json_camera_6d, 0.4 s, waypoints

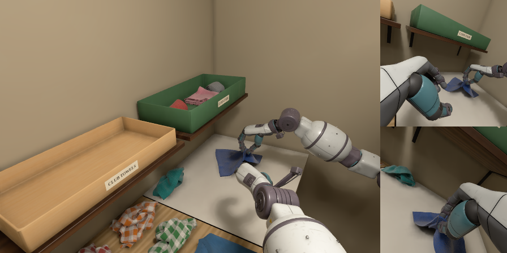R 273 113 1182, -19 83 53, -82 -43 37, 4, tips 22 48 152, 30 71 154, 6 72 153. L 236 178 851, 45 25 86, 74 43 -51, 41, tips 21 -27 153, 30 -88 155, 6 -88 155. Base. Camera 1518, -5 -91 -41
{"right": {"position": [0.273, 0.113, 1.182], "rotation": [-0.533, 0.366, -0.763, -0.824, -0.428, 0.371], "gripper": 0.004, "thumb": [0.022, 0.048, 0.152], "index": [0.030, 0.071, 0.154], "middle": [0.006, 0.072, 0.153]}, "left": {"position": [0.236, 0.178, 0.851], "rotation": [0.492, -0.871, -0.008, 0.745, 0.426, -0.513], "gripper": 0.041, "thumb": [0.021, -0.027, 0.153], "index": [0.030, -0.088, 0.155], "middle": [0.006, -0.088, 0.155]}, "base": [0.000, 0.000, 0.000]}

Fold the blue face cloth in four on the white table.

{"right": {"position": [0.270, 0.076, 1.127], "rotation": [-0.533, 0.366, -0.763, -0.825, -0.427, 0.371], "gripper": 0.000, "thumb": [0.022, 0.054, 0.150], "index": [0.030, 0.067, 0.152], "middle": [0.006, 0.070, 0.153]}, "left": {"position": [0.236, 0.179, 0.851], "rotation": [0.491, -0.871, -0.008, 0.745, 0.425, -0.514], "gripper": 0.040, "thumb": [0.021, -0.028, 0.153], "index": [0.030, -0.088, 0.155], "middle": [0.006, -0.088, 0.155]}, "base": [0.000, 0.000, 0.000]}
